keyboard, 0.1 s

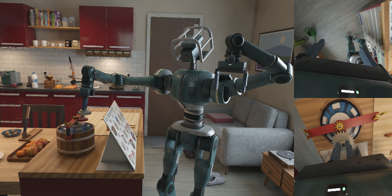R -350 308 1198, -14 99 1, -3 -2 100, 17. L 379 139 967, 0 100 0, -78 0 62, 110. Base. Camera 564, 1 20 98, 100 -3 0

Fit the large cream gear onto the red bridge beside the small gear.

R> f9 x10
